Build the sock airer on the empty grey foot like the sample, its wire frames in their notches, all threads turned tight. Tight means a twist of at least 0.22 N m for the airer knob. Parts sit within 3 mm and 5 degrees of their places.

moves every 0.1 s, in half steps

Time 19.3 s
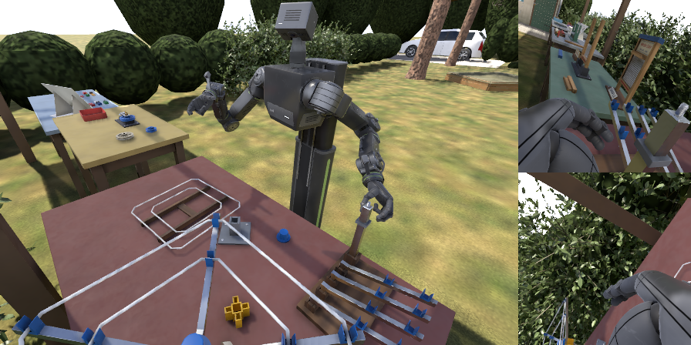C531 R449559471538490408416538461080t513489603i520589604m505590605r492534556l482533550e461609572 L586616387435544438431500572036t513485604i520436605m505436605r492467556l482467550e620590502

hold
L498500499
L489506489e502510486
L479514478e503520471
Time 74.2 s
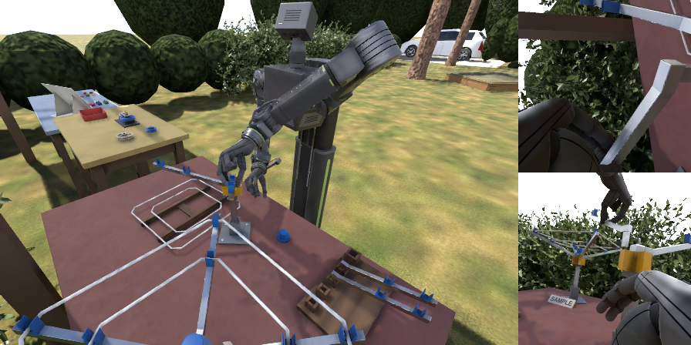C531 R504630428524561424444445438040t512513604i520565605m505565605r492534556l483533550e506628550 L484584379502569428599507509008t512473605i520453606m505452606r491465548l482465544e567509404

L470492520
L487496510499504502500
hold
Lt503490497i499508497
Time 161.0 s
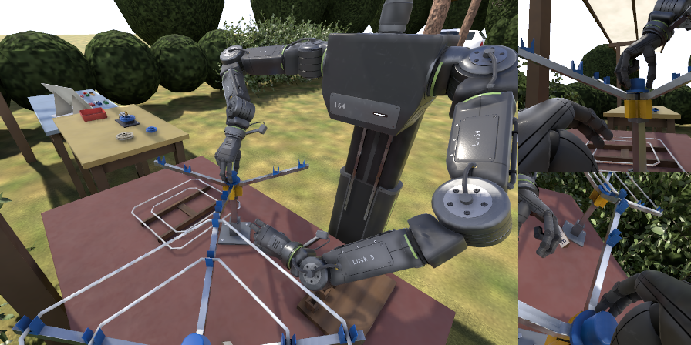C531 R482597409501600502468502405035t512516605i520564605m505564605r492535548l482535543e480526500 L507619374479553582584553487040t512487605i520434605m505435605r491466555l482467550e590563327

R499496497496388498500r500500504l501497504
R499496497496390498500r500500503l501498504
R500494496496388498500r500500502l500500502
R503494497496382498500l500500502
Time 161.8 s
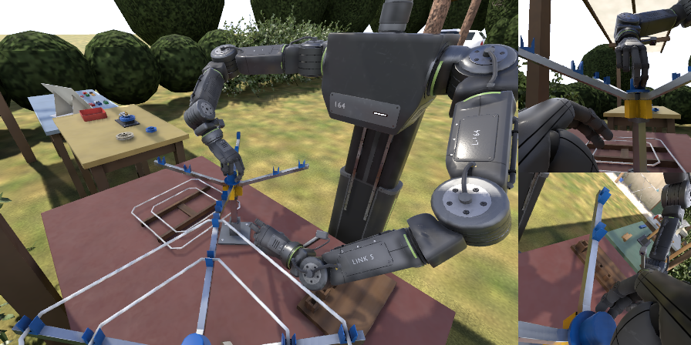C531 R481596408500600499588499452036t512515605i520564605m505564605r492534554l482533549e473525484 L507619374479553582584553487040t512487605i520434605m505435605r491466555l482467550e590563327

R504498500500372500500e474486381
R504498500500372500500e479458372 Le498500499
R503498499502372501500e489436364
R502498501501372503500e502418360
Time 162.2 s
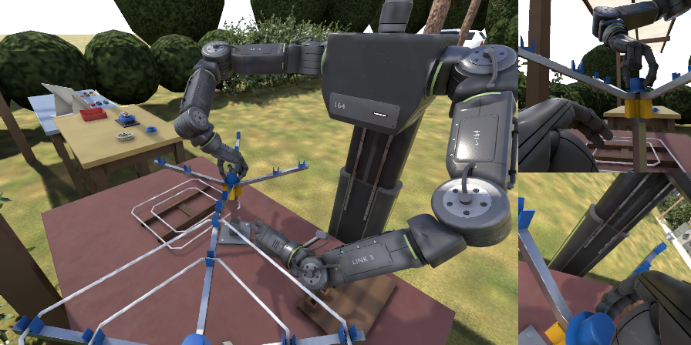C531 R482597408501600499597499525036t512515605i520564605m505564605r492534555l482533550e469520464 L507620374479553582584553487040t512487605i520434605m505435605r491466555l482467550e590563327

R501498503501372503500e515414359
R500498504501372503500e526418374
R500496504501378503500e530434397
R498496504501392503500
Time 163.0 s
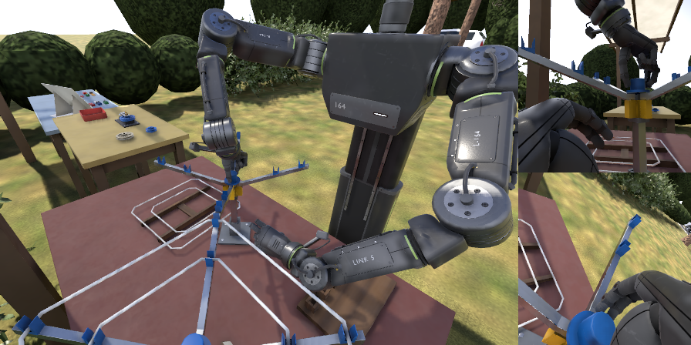C531 R482596408500600500520500598036t512515605i520564605m505564605r492534555l482533550e474503438 L507619374479553582584553487040t512487605i520434605m505435605r491466555l482467550e590563327

hold
R502500501500500500500
hold
Rt501506500i500495500m500495500
R502498501
Ri500494500m500495500
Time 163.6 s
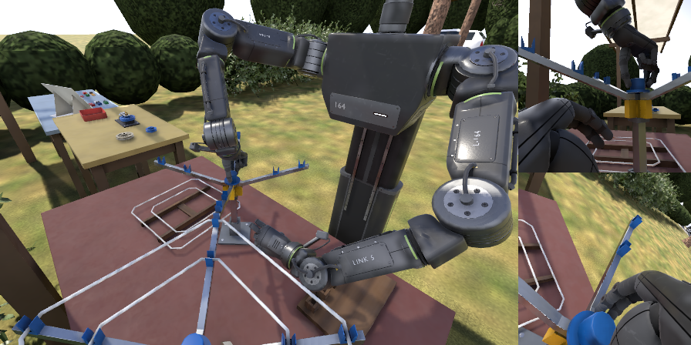C531 R481596408500600500520500598029t513519605i520561605m505560605r492534555l482533550e474503437 L507619374479553582584553487040t512487605i520434605m505435605r491466555l482467550e590563327

Rt500500499i500494500m500495500
Rt500504499i499498499m500498499
Rt501510498i499497499m500496499r500500499l500500499
Rt501517496i499495498m500495497r500500497l501500498
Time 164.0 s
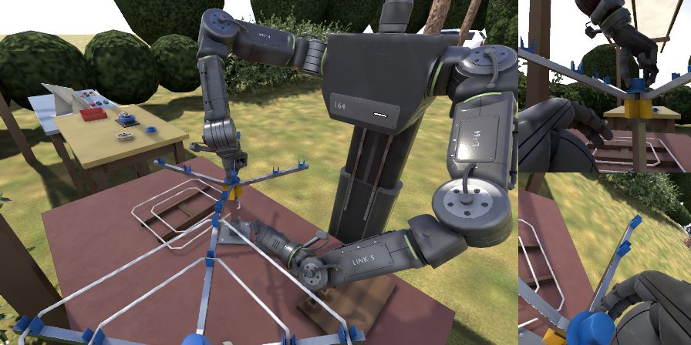C531 R481596408500600500520500598026t513520604i520559605m505559605r492534555l482533549e474503437 L507619374479553582584553487040t512487605i520434605m505435605r491466555l482467550e590563327

Rt502517496i499493499m500494498
R502498501500512500500t501516496i499492498m500493497l501501498
R502498501500538500500r500500498l501500498
R501498503500570500500r500500498e489516528
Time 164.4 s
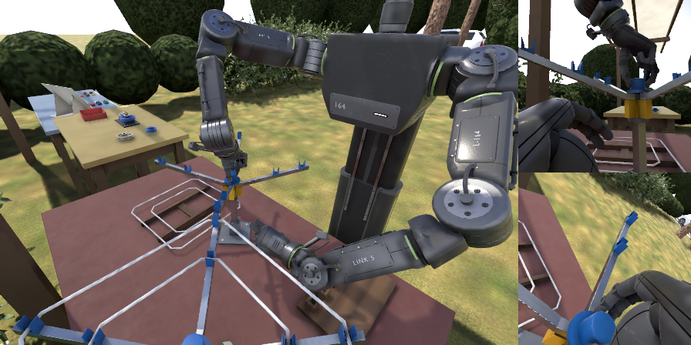C531 R481596408500600500527500596025t512521604i520559605m505559605r492534552l483533547e474503438 L507619374479553582584553488040t512487605i520434605m505435605r491466555l482467550e590563327

R501498503500600500500t502515496r499500498l500500498
R501498503500618500500
R502498501500626500500t503515496r500500498l500500498
R504498502500628500500e480542604
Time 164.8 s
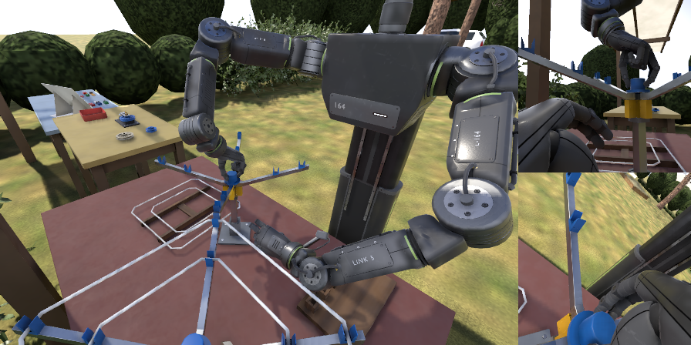C531 R481596408500600500584500554025t511521604i520559605m505559605r492534550l482533545e471507448 L507619374479553582584553487040t512487605i520434605m505435605r491466555l482467550e590563327

R504498502500630500500e485562626
R503498503500630500500t503515496r500501498l500501499e493568636
R501498503500630500500e506562637
R501498503500628500500
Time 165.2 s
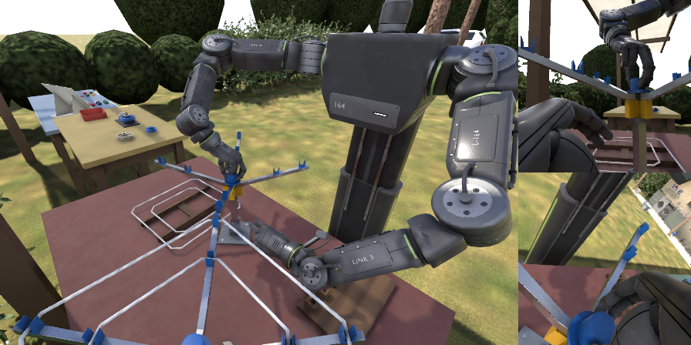C531 R481597408500600501598500480025t512521604i520559605m505559605r492535548l482534544e469517470 L507620374479553582584553487040t512487605i520434605m505435605r491466555l482467550e590563327

R502498501500628500500
R504498502498628499500
R504500502499630502500e533510598
R504500502499626502500t504515496r499501499l500501499
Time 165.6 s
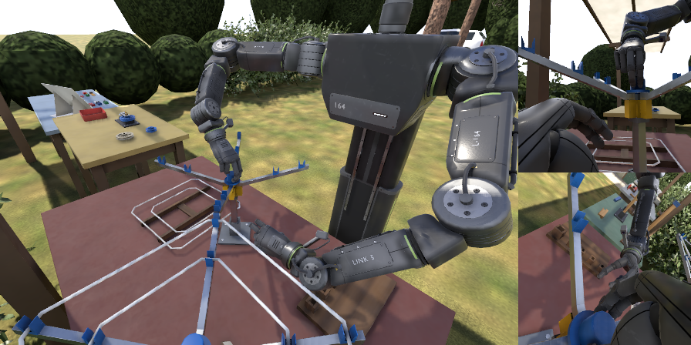C531 R481597408500600502557501418025t512521604i520559605m505559605r492535548l482534543e474519489 L507619374479553582584553487040t512487605i520434605m505435605r491466555l482467550e590563327

R504498500497620501500e532520569 Le497502501
R507498499497612501500
R507498499497608501500
R505498498497606501500
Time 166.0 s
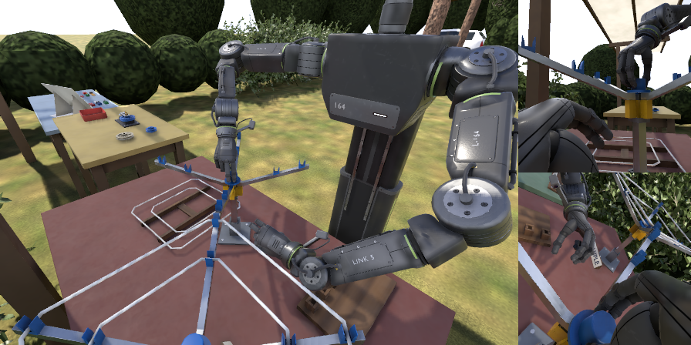C531 R481597409501600502493502400025t513521604i520559605m505558605r491536547l482535543e479522499 L507619374479553582584553487040t512487605i520434605m505435605r491466555l482467550e590563327

R503498497497612501500
R503498497498618504500
R502496494498616504500
R502496496498606506500
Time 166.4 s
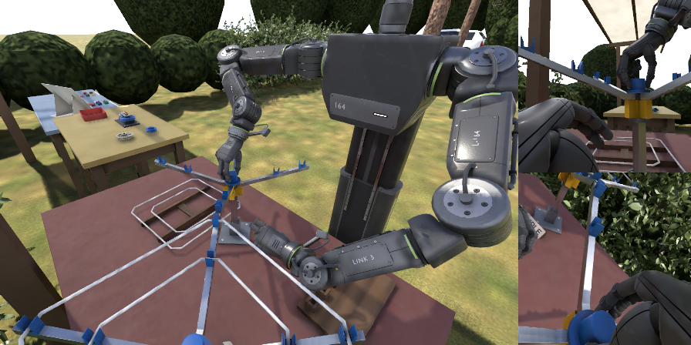C531 R481597408502600501432502426025t513521604i520559605m505558605r491536547l482535543e478526496 L507619374479553582584553487040t512487605i520434605m505435605r491466555l482467550e590563327

R502496496498576504500
R505496498498542504500
hold
hold
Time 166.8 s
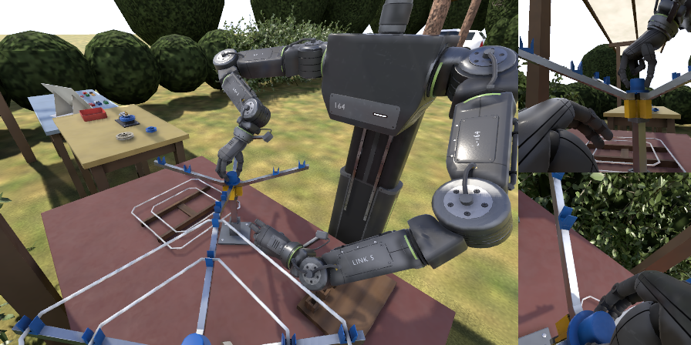C531 R481597408501600499416501446025t513521604i520559605m505558605r491536547l482535543e475529489 L507620374479553582584553487040t512487605i520434605m505435605r491466555l482467550e590563327

hold
R503498499m499494498
Rt501507498i499496499m500497499
Rt500499500i500501500m501500500
Rm501501500
Rt500499500i500502500m500502500
Rt500499500i500502500m500503500
Rt500497500i500504500m500504500
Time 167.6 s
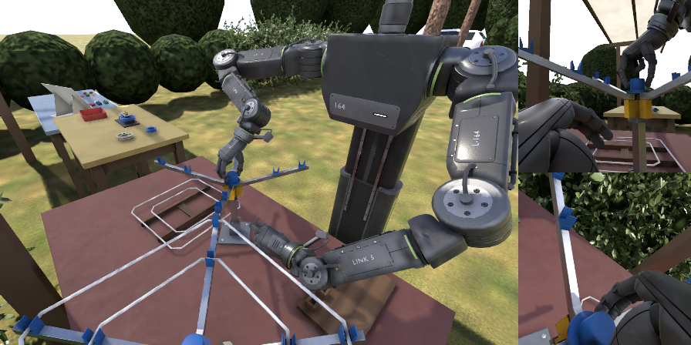C531 R481597408500600500416500446030t513518604i520561605m505561605r491536547l482535543e475529489 L507619374479553582584553487040t512487605i520434605m505435605r491466555l482467550e590563327

Ri500502500m500503500
Rt500497500r500500501l500500501
Rr500499503l500499503
Ri500501500r500498506
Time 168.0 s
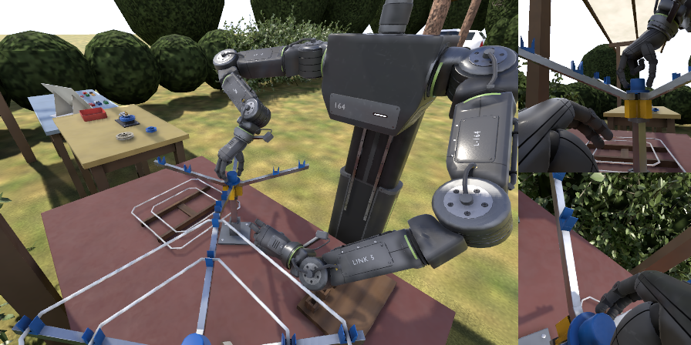C531 R481597408500600500416500446035t512515604i520563605m506564605r491535549l481535544e475529489 L507619374479553582584553487040t512487605i520434605m505435605r491466555l482467550e590563327

Rl501498505
R502500501r500500503l500499502
R502500501500484500500r500501503
R502500501500456500500r500500502l500500501
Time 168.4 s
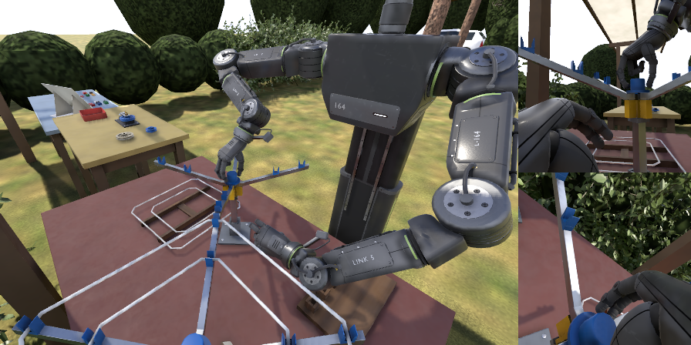C531 R481597408501600500418500442036t512515604i521564605m506564605r491534554l481533547e475529489 L507620374479553582584553487040t512487605i520434605m505435605r491466555l482467550e590563327

R504500502500422500500i499500500
R504500502500396500500r500500501
R503500503500384500500r500500501l501500501
R502498501498384499500l501500501
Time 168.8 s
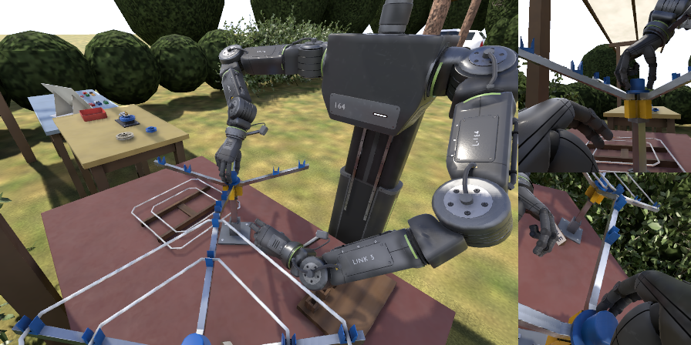C531 R482597409501600502464502407036t512515604i520564605m506564605r491534555l482533549e479526498 L507619374479553582584553487040t512487605i520434605m505435605r491466555l482467550e590563327

R500496500496388498500e500476504
R499496497496392498500l500500501
R497494497496392500500
R500496496498386499500
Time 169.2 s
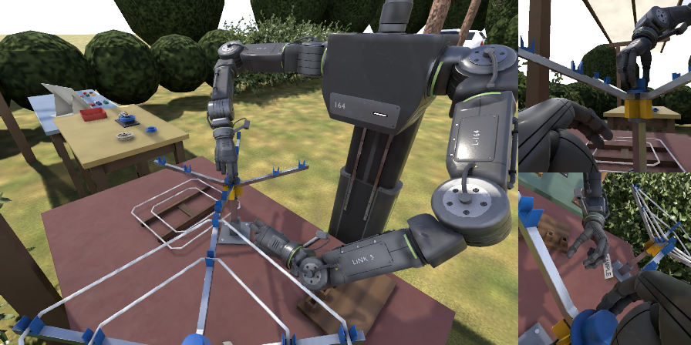C531 R481597409500600501527501404036t512515604i520564605m506564605r491534555l482533550e479522498 L507620374479553582584553487040t512487605i520434605m505435605r491466555l482467550e590563327

R503496497496378498500
R506496496496372498500
R505496498497370497500e466506406
R505496498498370499500
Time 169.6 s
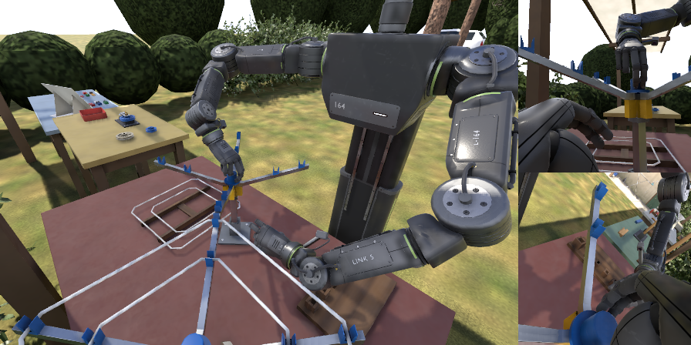C531 R481597408500600500585500448036t512515604i520564605m506564605r491534555l482533550e473524486 L507620374479553582584553487040t512487605i520434605m505435605r491466555l482467550e590563327

R504496500500370500500
R505498498500370500500e477482382
R504498500500370500500e485458370 Le497498501
R503498499502370501500e494434363
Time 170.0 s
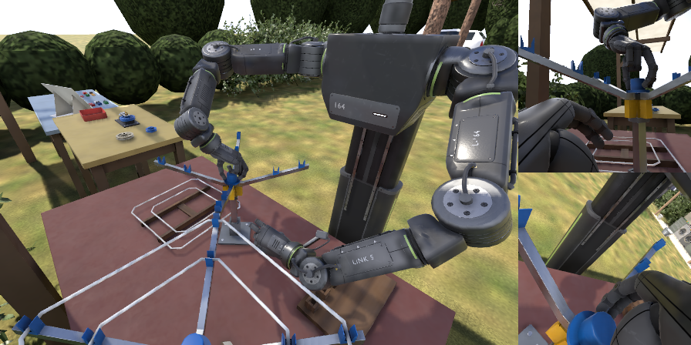C531 R482597408501600499598499521036t512515604i520564605m506564605r491534555l482533550e469521468 L507619374479553582584553488040t512487605i520434605m505435605r491466555l482467550e590563327

R502496501501370503500e506424360
R501498503501370503500e518422367
R501496503501370503500e528426381
R500498504501382503500e528444406
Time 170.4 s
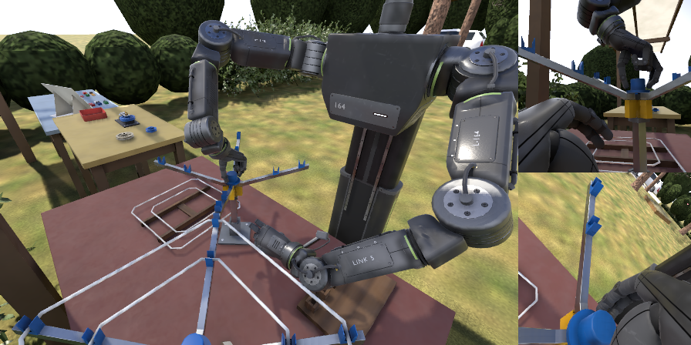C531 R482597408501600499556500583036t512515604i520564605m506564605r491534555l482533550e471509446 L507620374479553582584553488040t512487605i520434605m505435605r491466555l482467550e590563327

R500498504501398503500
R500498504501430503500e516476461
R501498503
hold
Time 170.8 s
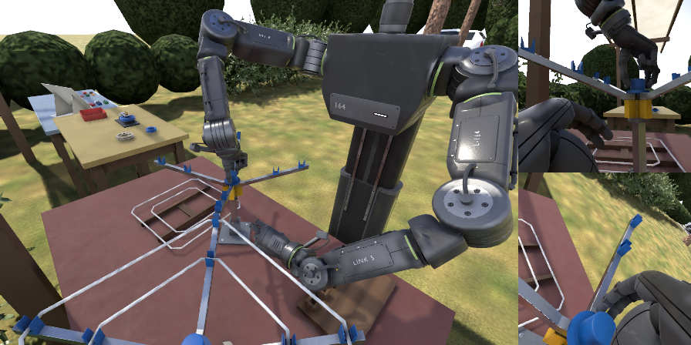C531 R482597408500600500520500598036t512515604i520564605m506564605r491534555l482533550e474503438 L507619374479553582584553487040t512487605i520434605m505435605r491466555l482467550e590563327

R502500501500498500500
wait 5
R501500503
hold
hold
hold
Rt500502500i500499500m500499500
Rt500505500i500496500m500496500
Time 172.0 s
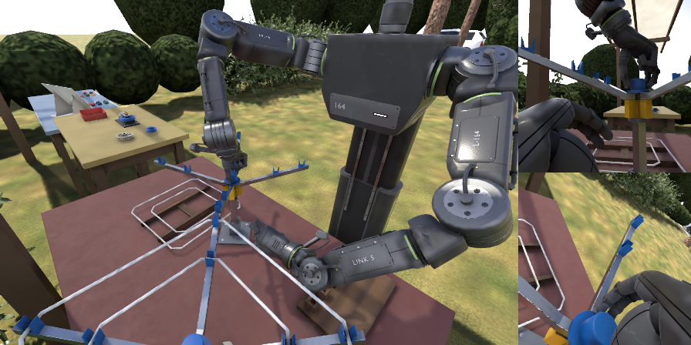C531 R481597408500600500520500598036t512515604i520564605m506564605r491534555l482533550e474503438 L507619374479553582584553487040t512487605i520434605m505435605r491466555l482467550e590563327

hold
Rt500504500i500496500m500496500
Rt500499500i500496500m500496500
Ri500496500m500496500
Ri500495500m500501500
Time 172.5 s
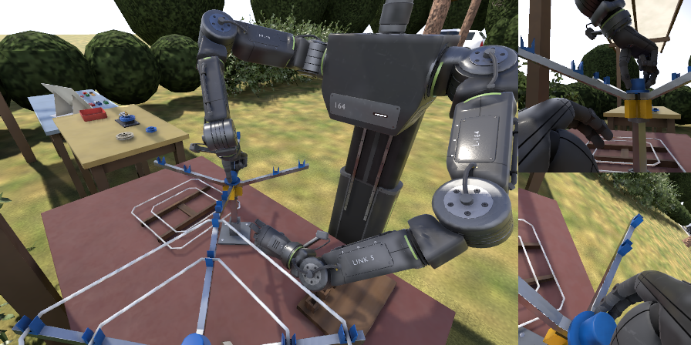C531 R481597408500600500520500598028t512517605i520558605m505558605r491534555l482533550e474503438 L507619374479553582584553487040t512487605i520434605m505435605r491466555l482467550e590563327

Ri500495500m500502500
Rt500504500i500499500m500499500
Rt501510498i500498499m500495499r500500499l500500499
R502498501500502500500t501515497i499495498m500492498r500500497l501500498
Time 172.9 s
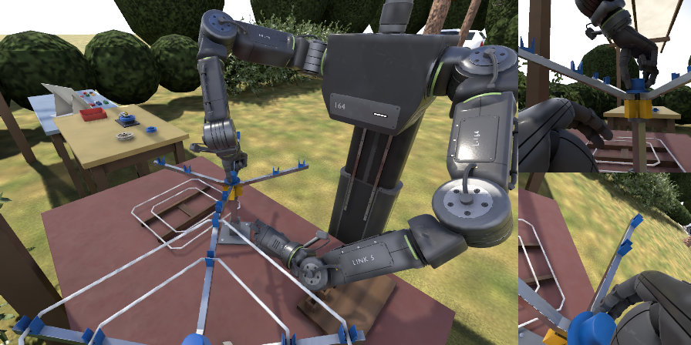C531 R481597408500600500520500598027t513518605i520557606m505558605r491534555l482533550e474503438 L507619374479553582584553487040t512487605i520434605m505435605r491466555l482467550e590563327

R501498503500522500500i499494498
R501498503500550500500t501510498l501501498
R501498503500584500500r500500498l501500498e487518531
R502498501500610500500r500500498l500500498
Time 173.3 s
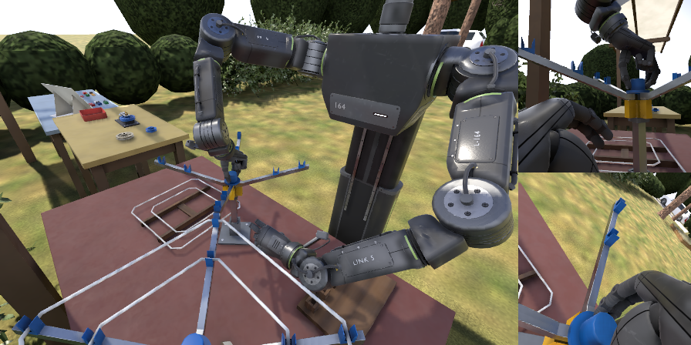C531 R481597408501600500550500587025t512519604i520557605m506557605r491534552l483533547e473505441 L507619374479553582584553488040t512487605i520434605m505435605r491466555l482467550e590563327

R502498501500624500500r500500498l500500498
R502498501500630500500t503512498i499494499r500500498l500500498e480536591
R502498501500630500500t503513497i499493498m499493498r500500498e482550616
R501498503500630500500t503515496i499492498r500501498l500501498e489564632
